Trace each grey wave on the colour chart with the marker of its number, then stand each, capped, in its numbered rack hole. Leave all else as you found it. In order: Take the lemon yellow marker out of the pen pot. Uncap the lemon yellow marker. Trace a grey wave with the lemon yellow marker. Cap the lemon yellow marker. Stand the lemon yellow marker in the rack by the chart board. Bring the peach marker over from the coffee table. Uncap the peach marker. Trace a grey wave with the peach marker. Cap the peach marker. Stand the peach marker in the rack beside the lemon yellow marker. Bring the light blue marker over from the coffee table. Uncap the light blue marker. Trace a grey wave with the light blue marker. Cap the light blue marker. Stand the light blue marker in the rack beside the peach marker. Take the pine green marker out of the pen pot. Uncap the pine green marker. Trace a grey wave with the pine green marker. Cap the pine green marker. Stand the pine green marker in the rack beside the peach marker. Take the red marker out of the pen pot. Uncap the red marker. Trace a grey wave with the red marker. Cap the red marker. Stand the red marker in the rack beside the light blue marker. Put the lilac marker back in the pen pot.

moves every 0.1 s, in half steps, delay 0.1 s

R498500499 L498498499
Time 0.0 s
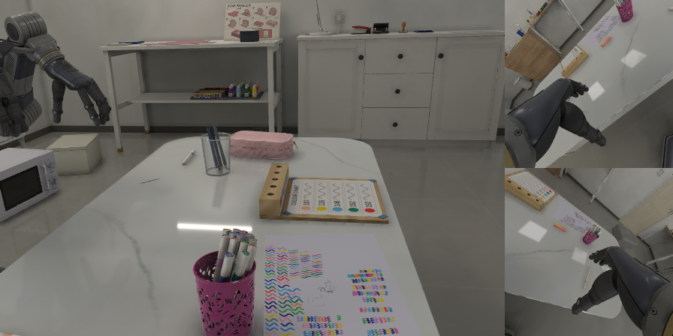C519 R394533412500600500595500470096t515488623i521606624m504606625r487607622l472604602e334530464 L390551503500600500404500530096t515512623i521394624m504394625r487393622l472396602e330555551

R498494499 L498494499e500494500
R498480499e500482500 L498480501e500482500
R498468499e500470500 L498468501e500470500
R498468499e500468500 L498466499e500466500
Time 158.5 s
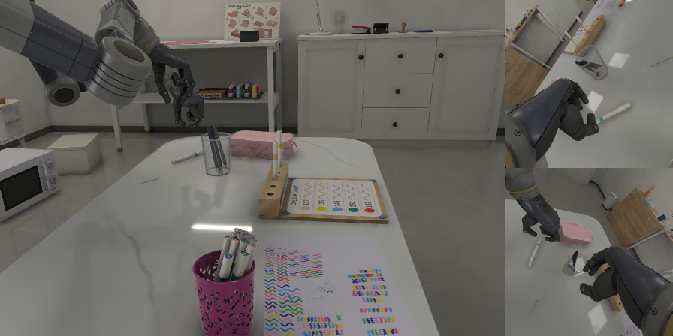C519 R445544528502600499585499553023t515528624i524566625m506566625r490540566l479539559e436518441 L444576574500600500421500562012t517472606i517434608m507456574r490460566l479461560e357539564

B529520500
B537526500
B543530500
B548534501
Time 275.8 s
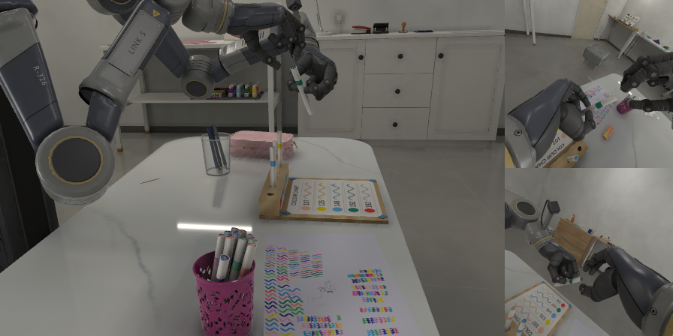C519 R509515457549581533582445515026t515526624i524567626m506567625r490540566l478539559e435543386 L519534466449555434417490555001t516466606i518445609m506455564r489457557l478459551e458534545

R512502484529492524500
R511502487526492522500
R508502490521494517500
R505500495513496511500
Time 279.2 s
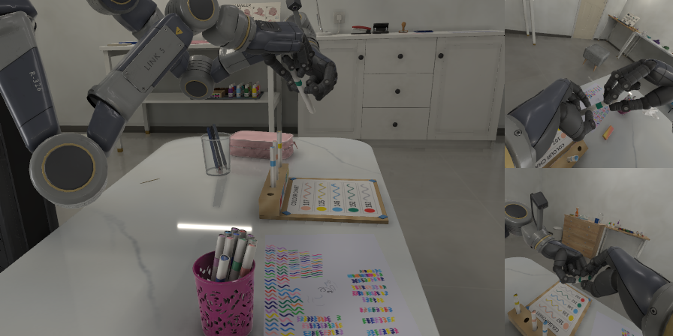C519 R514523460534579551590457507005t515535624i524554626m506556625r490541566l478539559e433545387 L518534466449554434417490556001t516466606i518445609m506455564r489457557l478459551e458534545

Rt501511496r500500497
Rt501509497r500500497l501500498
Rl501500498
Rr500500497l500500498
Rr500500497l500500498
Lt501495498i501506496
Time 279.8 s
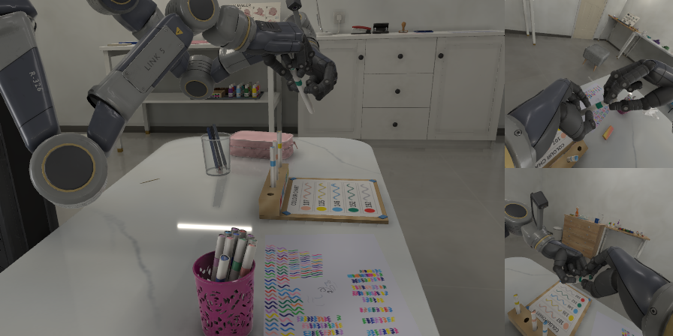C519 R514523460534579551590457507004t516537624i523554625m506557625r490540561l479539555e433545387 L518534466449555434417490556001t516466606i518445609m506455564r489457557l478459551e458534545

Rr500501497l500501498
Lt501497499i501505497
Lt500499499i500502499
Rt500509497m499494497r499501499l500501499 Lt500501500i500499500
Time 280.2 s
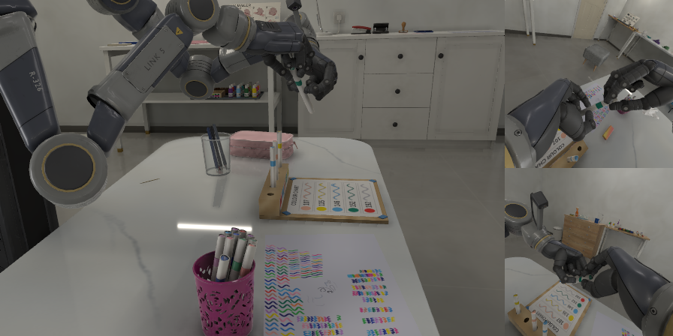C519 R514523460534579551590457507004t516537624i523554625m506557625r490541557l479540552e433545387 L519534466449555434417490556001t516466607i518445609m506455564r489457557l478459551e458534545

Lt500502500i500498500
Lt500504500i500496500
Rm500495498r500501499l500501499 Lt499505500i499495500
Lt500508501i499490499m500501505r500502503l500501504
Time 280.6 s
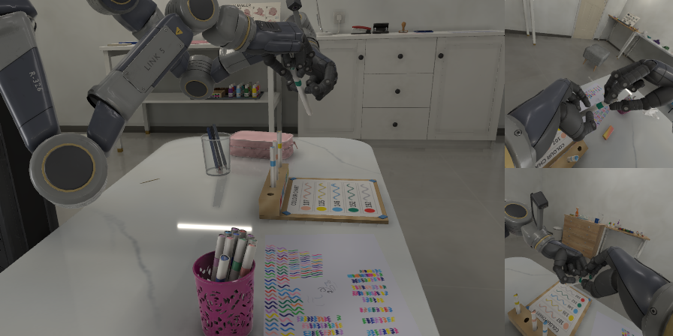C519 R514523460534579551590457507003t516537624i523554625m506556625r490542557l478541552e433545387 L519534466449555434417490555004t516468607i518442609m506455564r489457557l478459551e458534545

Lt501504500m500500506r501503504l500501503
Lm500500506r500502506l501503504
Lt501499499m500500505l501502503
L498498501m500501504r500499503l501501503
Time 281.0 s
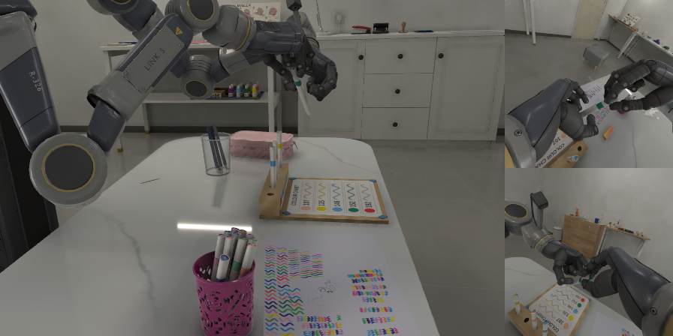C519 R514523460534579551590457507004t516537624i523554625m506556625r490542556l478542551e433545387 L519534466449554434417490555015t517474607i517433608m506456569r490460561l478460555e458534545

L504492507m500501503r500500502
L510486516i500500499r500500502l500500502
R499500502 L517476527r500500502e516478514
R500502506498500501500 L525466539e520470520
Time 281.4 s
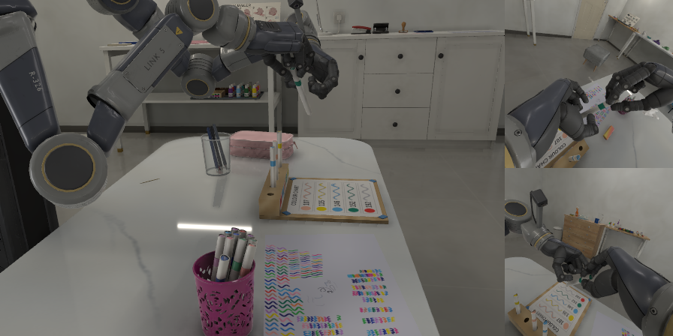C519 R514523460534579551590457507004t516537624i523554625m506556625r490542556l478542551e433545387 L520533468449554434417490555014t517473606i517433608m506457574r490460565l479461558e459533546

R500512525489502505500e532484502 L525458556
R501524545482502511500 L520452569
R504536565475500517500 L516450577
R506544577470500520500 L511452574
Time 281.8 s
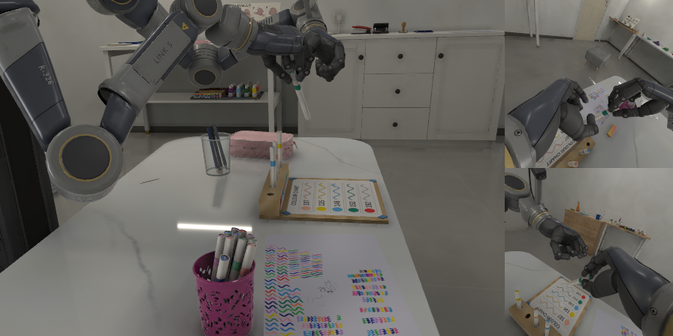C519 R514526466531584545592462509004t516537624i523554625m506556625r490542556l478542551e439542389 L525524479449555434417490555014t517473606i517433607m506457574r490460566l478462559e462526551

R507548583466500521500 L509462558
R506548585466500521500 L506474538
R506548585468500521500e561440583 L500486516
R505548581468500519500e548440591
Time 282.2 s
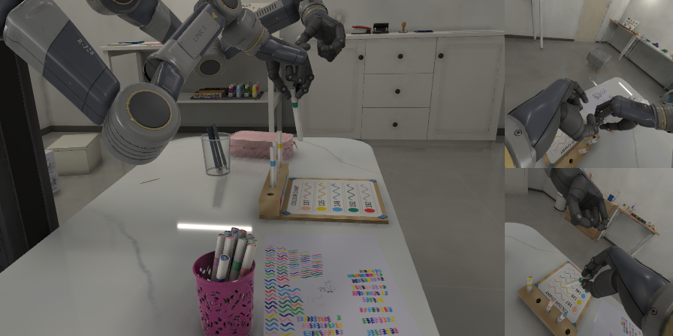C519 R515537483516596522597481516004t516537624i523554625m506556625r490542556l478542551e456531403 L528516493449554434417490555014t517473606i517433607m506457574r490460566l478462559e464521555

R498546573471502516500e529450589 L498498499
R489544563477502514500
R476536541486500510500
R464530522493500504500
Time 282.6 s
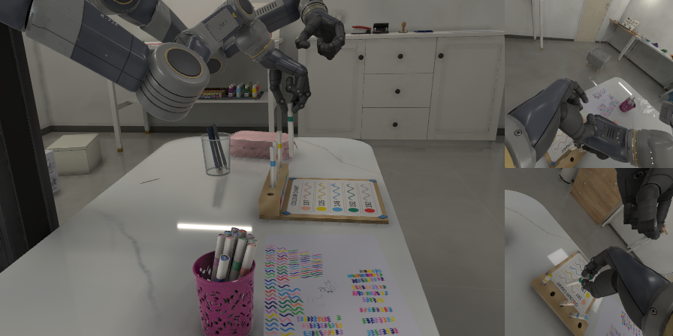C519 R515548499502600500598498518004t516537624i523554625m506556625r490542556l478542551e463520422 L528516493449554434417490556014t517473606i517433607m506457574r490460566l478462559e464520555

R467522509498500501500
R476512502
R485506500
hold
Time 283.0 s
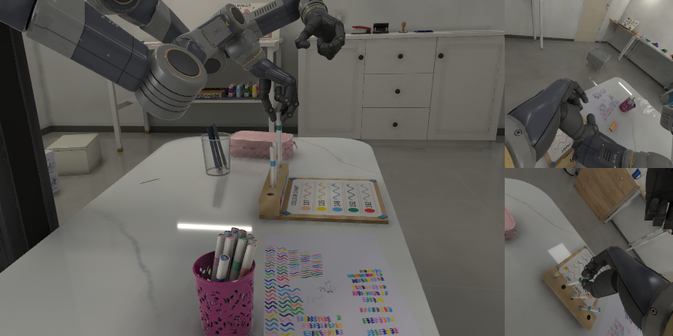C519 R508553502500600497598500518004t516537624i523554625m506556625r490542556l478542551e461522425 L528516493449554434417490555014t517473606i517433607m506457574r490460566l478462559e464520555

Rt499509498i500496499r500501500
hold
hold
hold
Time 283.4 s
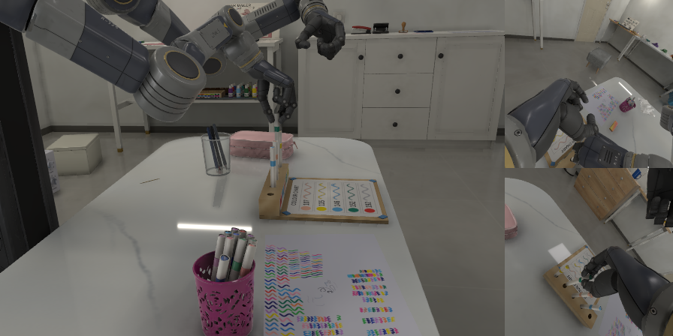C519 R508554502500600497598500518003t515537624i524553625m506557625r490543556l478542551e461522425 L528516493449554434417490555014t517473606i517433607m506457574r490460566l478462559e464520555

Rm500493497
hold
Rt499505498i499499500m500495498
hold
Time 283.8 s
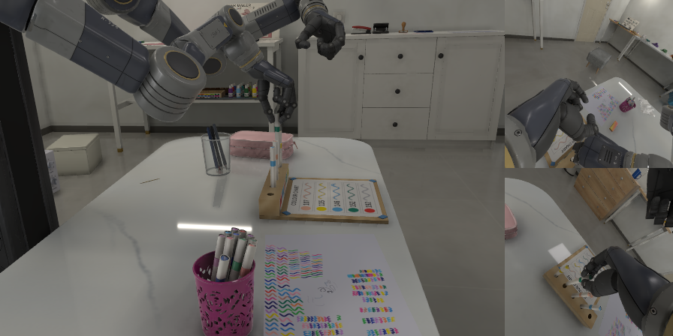C519 R508554502500600497598500518003t515537624i524553625m506557625r490543556l478542551e461522425 L528516493449554434417490555014t517473606i517433607m506457574r490460566l478462559e464520555

Rt500505498
hold
hold
L497498497
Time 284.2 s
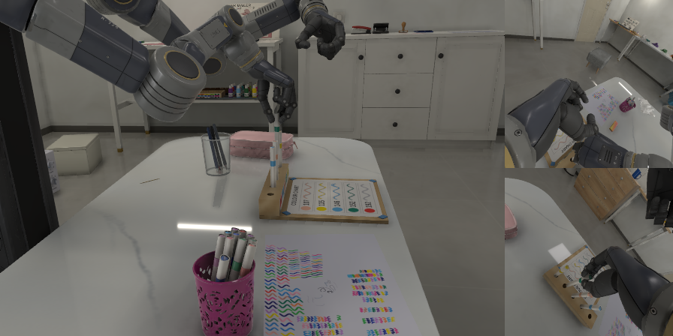C519 R508554502500600497598500518004t515536624i524554626m506557625r490543556l478542551e461522425 L528516493449554434417490555014t517473606i517433607m506457574r490460566l478462559e464520555

hold
hold
hold
R498504499502500499500
R498510499504500499500
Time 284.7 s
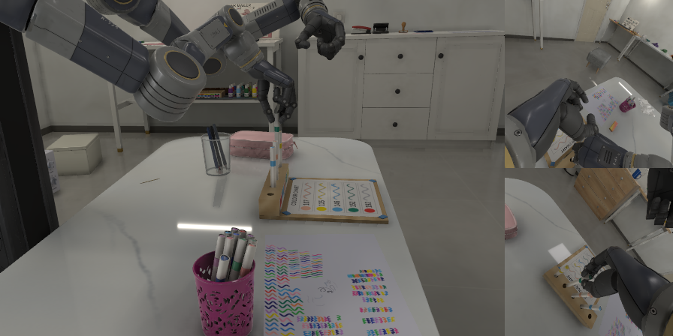C519 R508554502500600497598500518004t515536624i524554626m506557625r490543556l478542551e461522425 L527516493449554434417490555014t517473606i517433607m506457574r490460566l478462559e464520555

R497512497504500499500
R497510497504500499500
hold
R498500499
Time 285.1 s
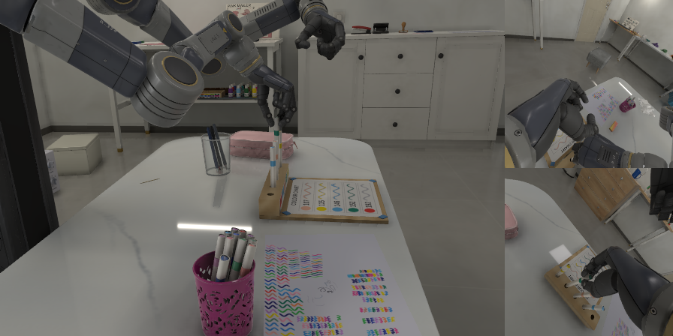C519 R507556502501600499598499518004t515536624i524554626m506557625r490543556l478542551e460524423 L527516493449554434417490555014t517473606i517433607m506457574r490460566l478462559e464520555

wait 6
R498500499
hold
R498502499
R498504499
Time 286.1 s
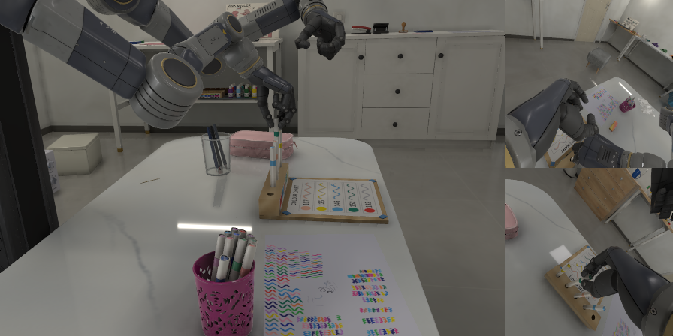C519 R507557502501600500598499518004t515536624i524554626m506557625r490543556l478542551e459524423 L527516493449554434417490555014t517473606i517433607m506457574r490460566l478462559e464520555

R498506499
R498506501
R498508501
R498506499
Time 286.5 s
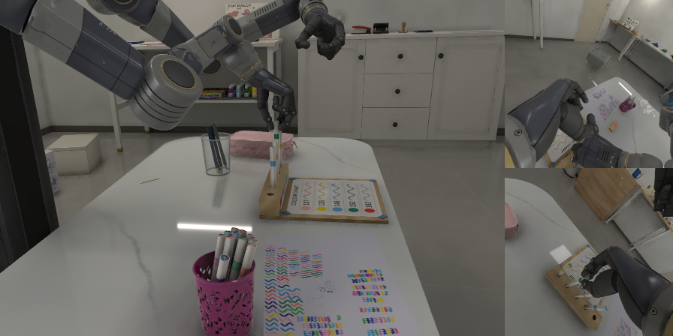C519 R507558502501600500598499518004t515536624i524554626m506557625r490543556l478542551e459525423 L527516493449554434417490555014t517473606i517433607m506457574r490460566l478462559e464520555

R498504499
hold
hold
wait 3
R499504498
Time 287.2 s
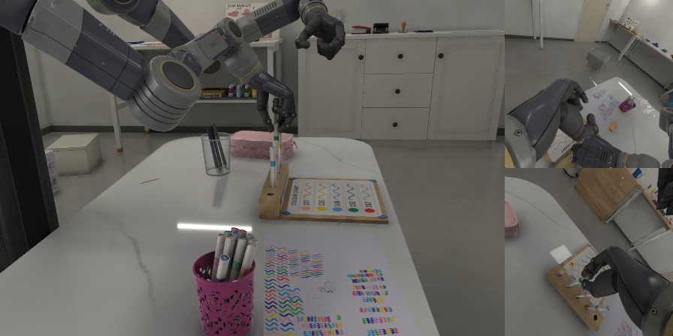C519 R507559502501600500598499518004t515536624i524554626m506557625r490543556l478542551e459525423 L527516493449554434417490555014t517473606i517433607m506457574r490460566l478462559e464520555

R499510498
R497516497
R498520499
R499522498
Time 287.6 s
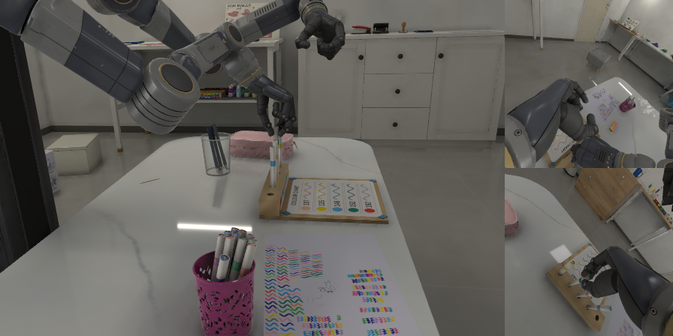C519 R507562502501600500598499518004t515536624i524554626m506557625r490543556l478542551e458526423 L527516493449554434417490555014t517473606i517433607m506457574r490460566l478462559e464520555

R499522498
R499516498
R498510499
R498506499
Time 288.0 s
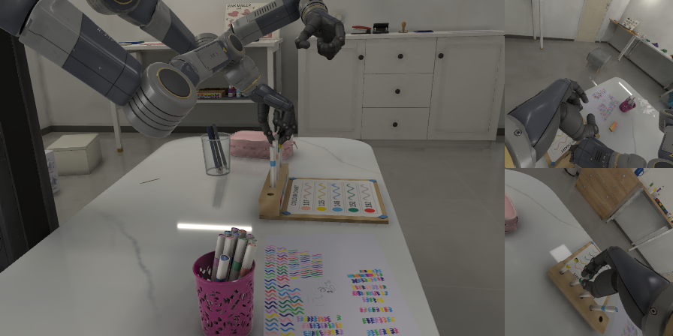C519 R507567502501600500598499518004t515536624i524554626m506557625r490543556l478542551e457528422 L527516493449554434417490555014t517473606i517433607m506457574r490460566l478462559e464520555

hold
hold
Rt501504499m500496498
Rt500501500i500499500m500499500
Rt500499500i500501500m500501500
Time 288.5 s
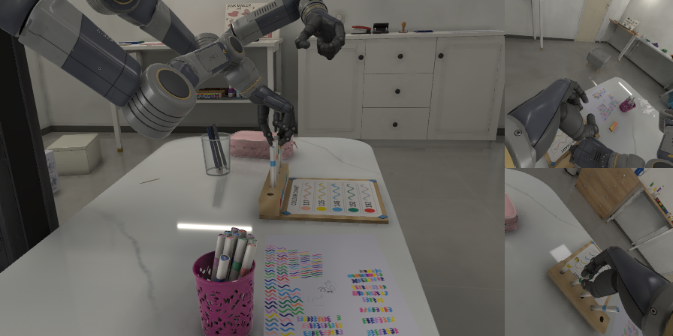C519 R507567502501600500598499518004t515536624i524554626m506556625r490543556l478542551e456528422 L527516493449554434417490555014t517473606i517433607m506457574r490460566l478462559e464520555

Rt500498500i500502500m500502500
Rt500497500i500504500m500504500
Rt500496500i500505500m500505500
Rt500494500i500510500m500506500r500498503l500498504
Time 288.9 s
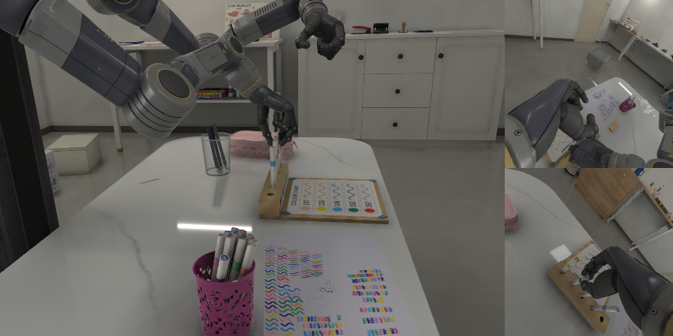C519 R507567502501600500598499518010t515533624i524556626m506560625r490543556l478542551e456528422 L527516493449554434417490555014t517473606i517433607m506457574r490460566l478462559e464520555

Rt500496500i500508500r500497504l500499503
Ri500505500r500498507l501498506
Rl500500503
R498496499t500499500i500501500m500501500r500499503l500500503
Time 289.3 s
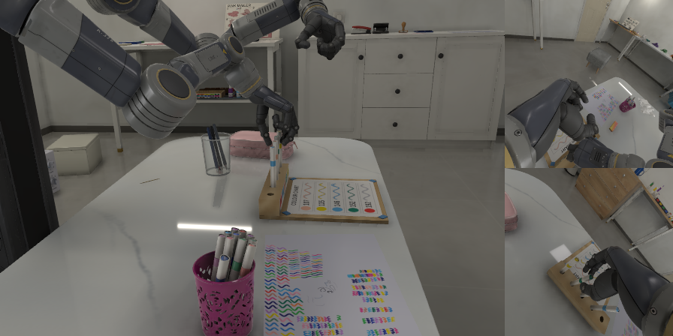C519 R507567502501600500598499518021t515529624i524565626m506565625r490540562l478540556e456528422 L527516493449554434417490555014t517473606i517433607m506457574r490460566l478462559e464520555

R498488499r500500502l500500502e508492498
R499476498r500500502
R499460496r500500502
R497448488t500496500i500503500m500504500r500500502l501500501
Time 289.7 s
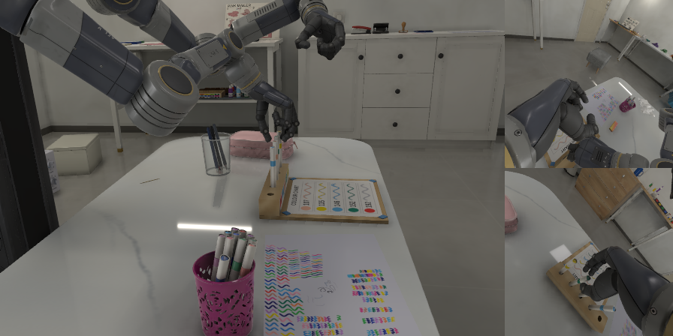C519 R507564502501600500598499518022t515528624i524566626m506565625r490540565l478540558e458527422 L527516493449554434417490555014t517473606i517433607m506457574r490460566l478462559e464520555

R494450469499500502500
R492456446497498505500m500503500l500499501
R491466424497498505500l500499501
R489472410497500505500e496512437
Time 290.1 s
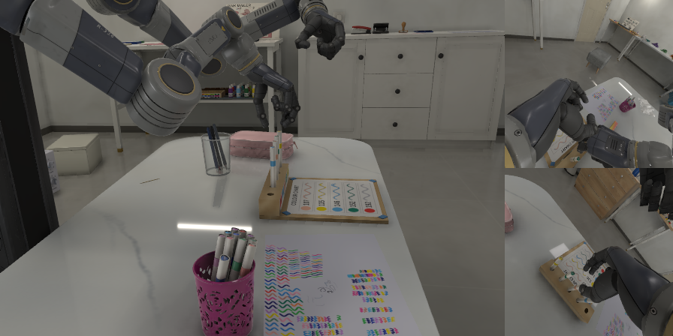C519 R507555495499600499598501519029t515525624i524568626m506569625r490540566l479540559e459526418 L527516493449554434417490555014t517473606i517433607m506457574r490460566l478462559e464520555

R488474406496500507500e494510436
R488474404496498507500e490510438
R488476404495498505500e486510439
R488478404495498505500
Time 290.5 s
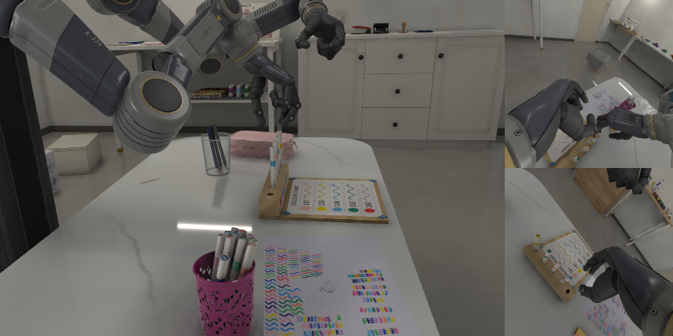C519 R504548472495600496598506519029t515525624i524568626m506569625r490540566l479539560e457529404 L527516493449554434417490555014t517473606i517433607m506457574r490460566l478462559e464521555

R487484402496498507500
R487490402496498507500
R487494402495500505500
R487498402495500505500e465510445
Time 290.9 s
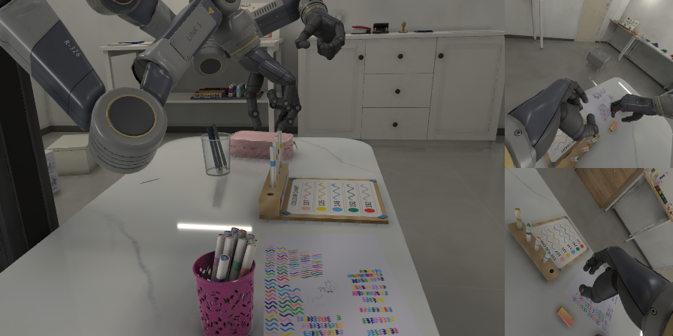C519 R501545450491599493597511520029t515525624i524569626m506569625r490540566l479539560e452532391 L527516493449554434417490555014t517473606i517433607m506457574r490460566l478462559e464521555

R487498402496498507500
R488498400494498508500
R488502400493498506500
R487506402495500505500
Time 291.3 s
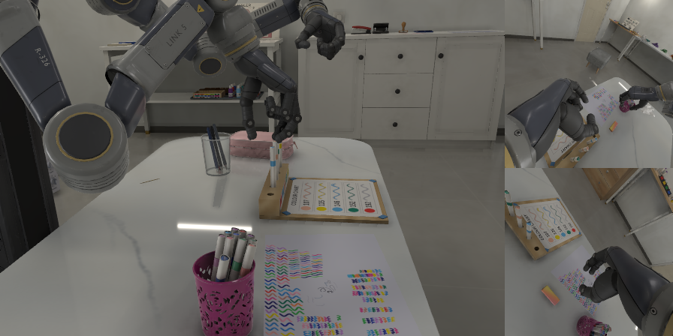C519 R499545428486598489596516521029t515525624i524569626m506569625r490540566l479539560e443535379 L527516493449554434417490555014t517473606i517433607m506457574r490460566l478462559e464521555

R488514404496500507500e451510463
R488518404496498507500e450508466
R488522404495498505500e449508472
R488522406495500505500e452508475
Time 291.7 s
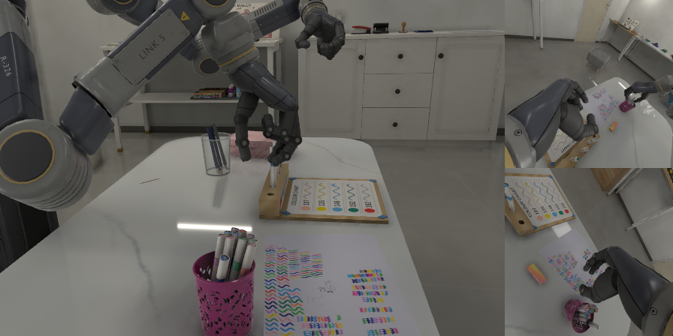C519 R496548407481597486595521521029t515525624i524569626m506569625r490540566l479539560e432537371 L527516493449554434417490555014t517473606i517433607m506457574r490460566l478462559e464520555

R489520408495500505500
R488520414497498505500
R491516434497498503500
R495508458499500502500
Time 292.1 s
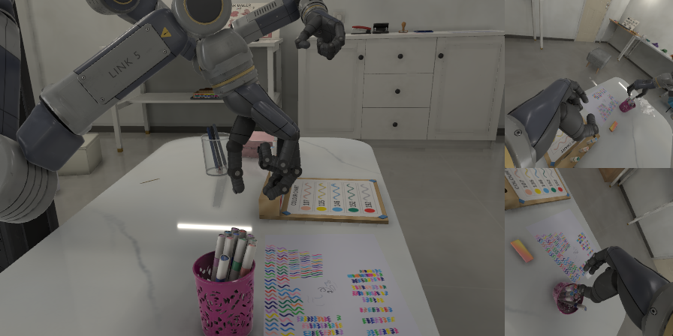C519 R494553387478596484594525521029t515525624i524569626m506569625r490540566l479539560e422539367 L527516493449554434417490555014t517473606i517433607m506457574r490460566l478462559e464520555

R497502480
R498500494498500501500
R498500499
hold
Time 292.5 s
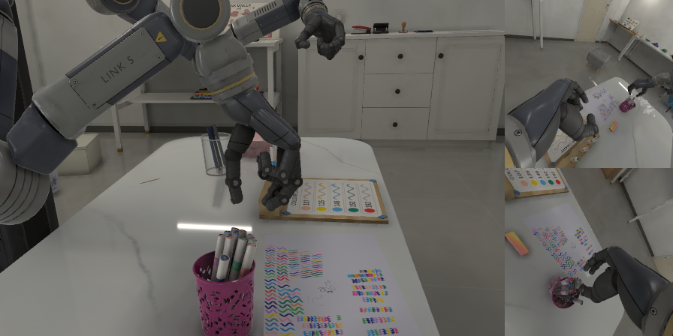C519 R493554383477596483594527521029t515525624i524569626m506569625r490540566l479539560e420539366 L527516493449554434417490555014t517473606i517433607m506457574r490460566l478462559e464520555

hold
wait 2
R494506508502494499500t500504500i500494500m500495500
R488512518502486501500
R482520525505478503500t500504500m500495500
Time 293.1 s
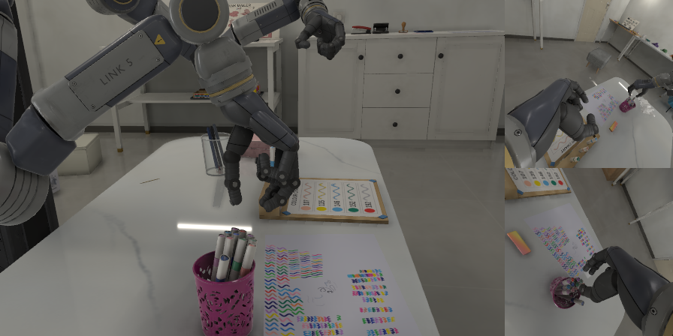C519 R493555384477596483593527525025t515526624i524566626m506567625r490540566l479539560e419540366 L527516493449555434417490555014t517473606i517433607m506457574r490460566l478462559e464520555

R476526529505472503500t500501500m500499500
R477530524505476503500t500503499i500497499m500498499r500500499l500500499
R482530517503482503500t500502500i500500499m500499500r499500500l501500500
R487530507502490501500t500502500i500499500m500498500r500500499
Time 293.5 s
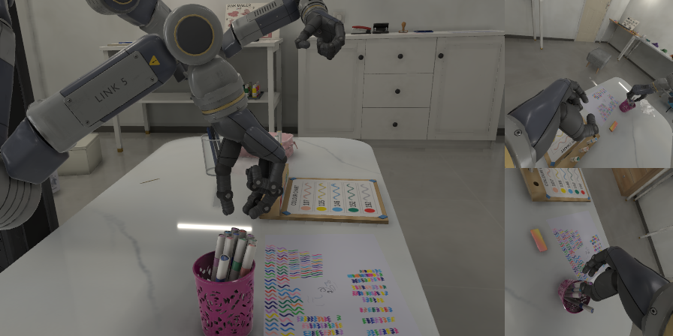C519 R489560389478596482587528540019t515529624i524562625m506564625r490540566l479539560e415543369 L527516493449554434417490555014t517473606i517433607m506457574r490460566l478462559e464520555

R491530498t500505499i499498499m500497499r500500498l500500499e479510507
R492528494500500500500t500509497i499495499m500495498r500500497l500500497e479508507
R493524489t499499500i500502500m500501500r500500501l500500501
R497516488l500500501
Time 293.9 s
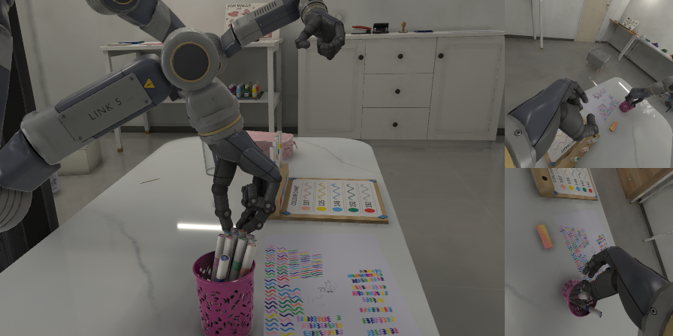C519 R487567390478596481585528544010t516535623i523559624m506560624r490540564l479539558e410545372 L527516493449554434417490555014t517473606i517433607m506457574r490460566l478462559e464520555

R502508485t500495502r500500502
R508502483t500498501
R508498483
R507498486
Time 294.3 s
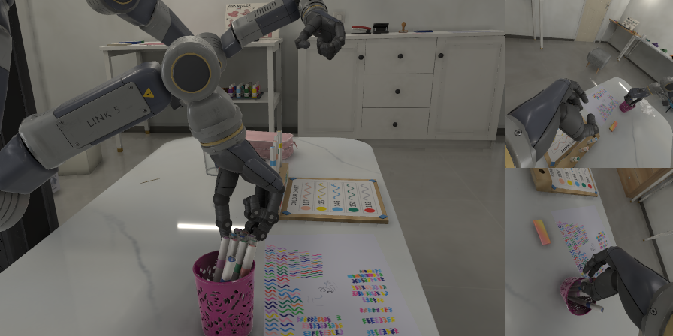C519 R488569386478596482585528544017t515531624i524563625m506563625r490540566l478539559e409545372 L527516493449554434417490555014t517473606i517433607m506457574r490460566l478462559e464520555

R504498491
R501498496
hold
hold
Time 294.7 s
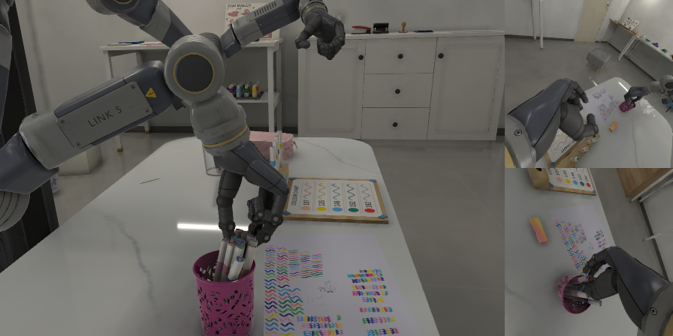C519 R489569384478596482585528545017t515531624i524563625m506563625r490540566l478539559e410545371 L527516493449554434417490555014t517473606i517433607m506457574r490460566l478462559e464520555

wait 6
R501498496
R502498493
R502500493
hold
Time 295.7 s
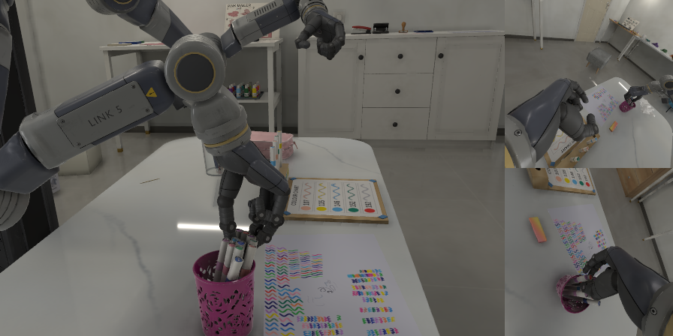C519 R489569384478596481585528544017t515531624i524563625m506563625r490540566l478539559e411544371 L527516493449554434417490555014t517473606i517433607m506457574r490460566l478462559e464520555

hold
R498498501
hold
hold
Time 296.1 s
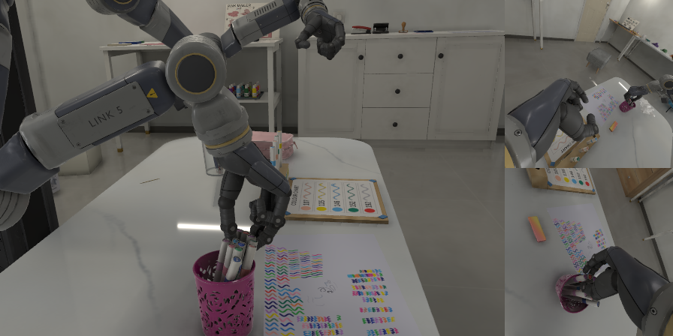C519 R489569383478596481585528544017t515531624i524563625m506563625r490540566l478539559e411544370 L527516493449554434417490555014t517473606i517433607m506457574r490460566l478462559e464520555

hold
Rt500505500i500496500m500496500
hold
Ri500496500m500496500
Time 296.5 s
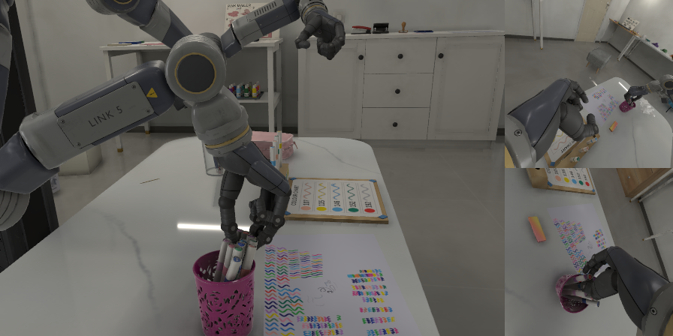C519 R489569383478596481585528544016t515532624i524562625m506562625r490540566l478539559e411544370 L527516493449554434417490555014t517473606i517433607m506457574r490460566l478462559e464520555

Rt500504500i500496500m500496500
Rt501500500i500496500m500496500
Rt500499500i500496500m500501500
Rt500501500i500499500m500499500
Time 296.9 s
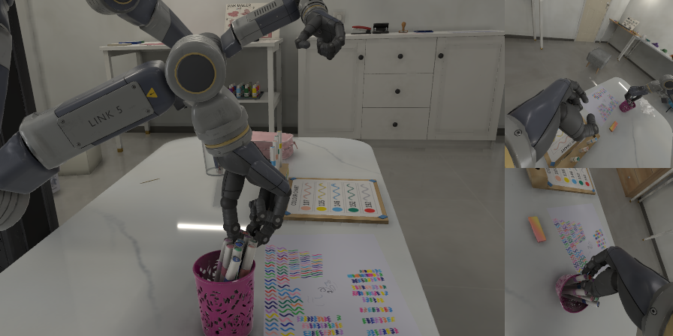C519 R489569383478596482585528544008t515535625i524557625m506557625r490540566l478539559e411544370 L527516493449554434417490555014t517473606i517433607m506457574r490460566l478462559e464520555

Rt500507498m500498499
Rt501512497i499498499m500495498r500500497l501501498
Rt501513496i499496498m500494497
Ri499495498r500500497l501500497
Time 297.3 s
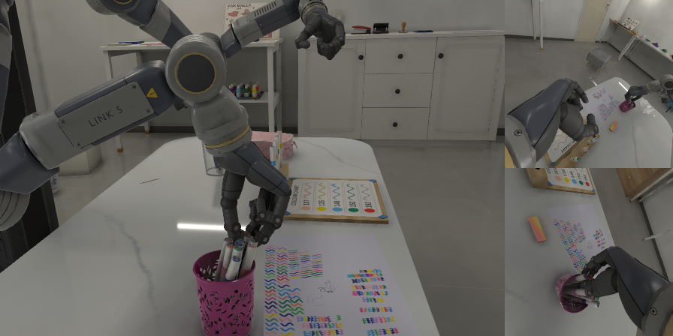C519 R489569383478596481585528544005t515537624i524557625m507557625r490540564l479540558e411544370 L527516493449554434417490555014t517473606i517433607m506457574r490460566l478462559e464520555

Rr500500497l500500498
Rr500500497l500500498
Rr500500497l500500498
hold
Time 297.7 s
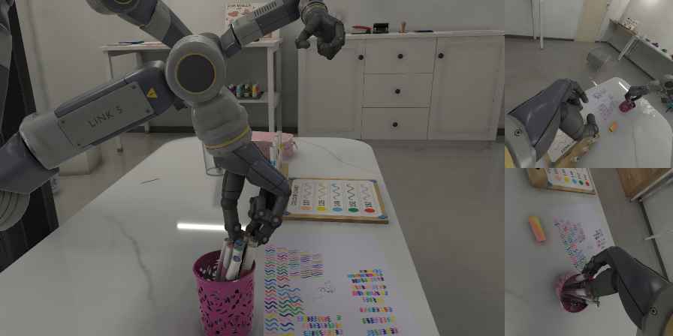C519 R489569383478596481585528544005t515537624i524556625m507557625r490540561l479540556e411544370 L527516493449554434417490555014t517473606i517433607m506457574r490460566l478462559e464520555

R500496500r500501497l501501498 L496504493501500498500
R501488502 L493510479503500497500
R503474505r500501498l500501498 L488520462506500498500e497510495
R508458508 L483532444508500498500e496516491
